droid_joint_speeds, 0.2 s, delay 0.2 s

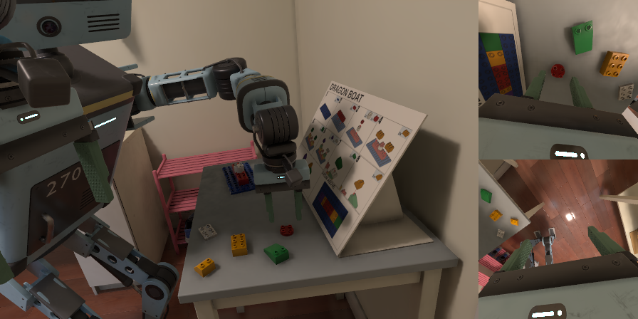R joints 13 133 35 112 129 -81 40, 443 -303 282, 0 0 -100, 0 -100 0, 110. L joints 128 16 -104 78 -84 78 -14, 581 66 47, 0 0 -100, -97 -26 0, 48. Torso joints 289. Base. Camera 709 -466 423, -35 86 -39, 94 31 -15

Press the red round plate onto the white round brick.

[0.00, 0.00, 0.00, 0.00, 0.00, 0.00, 0.00, 0.00, -0.10, 0.00, -0.04, -0.03, -0.07, -0.08, -0.01, 0.56, 0.000, 0.000, 0.000, 0.00]
